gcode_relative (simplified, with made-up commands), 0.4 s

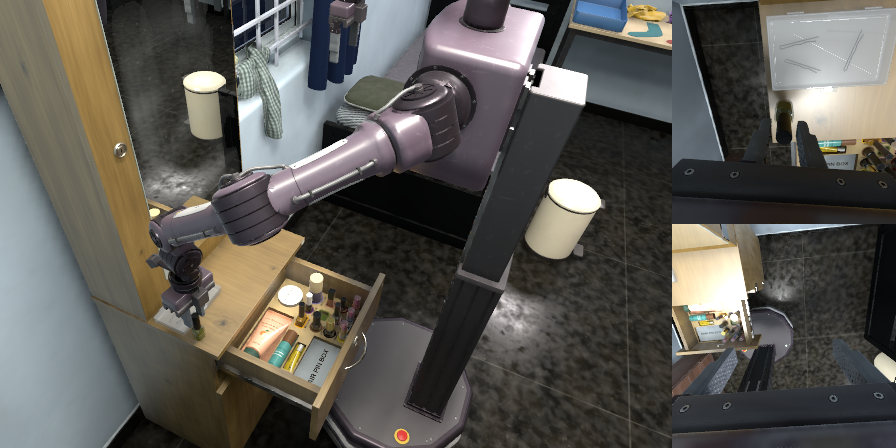R 392 -208 1242, 0 0 -100, 0 -100 0, 110. L 468 393 797, -1 0 -100, -14 -99 0, 28. Base. Camera -35 886 1730, 25 -69 -68, -91 -41 8

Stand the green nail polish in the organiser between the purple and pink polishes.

T2 G91 G1 X-1.4 Y-1.6 Z1.4 A-0.1 B-0.1 C0.2 S14.1
